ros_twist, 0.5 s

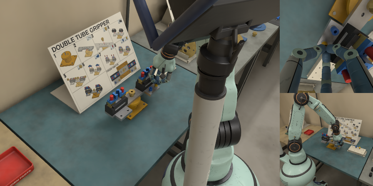R 312 -235 111, 18 2 -98, 98 -3 17, 2, tips 0 -10 146, 7 4 147, -8 5 147. Base. Camera -125 570 889, 39 -61 -69, -79 -60 8

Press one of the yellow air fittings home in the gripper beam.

twist: {linear: {x: 0.000, y: 0.001, z: -0.017}, angular: {x: 0.00, y: 0.00, z: 0.00}}
gripper: {position: 0.000}
thumb: {thumb_x: 0.000, thumb_y: 0.015, thumb_z: -0.007}
index: {index_x: -0.020, index_y: -0.012, index_z: -0.012}
middle: {middle_x: 0.020, middle_y: -0.011, middle_z: -0.011}
cmd_vel: {linear: {x: 0.000, y: 0.000}, angular: {z: 0.000}}
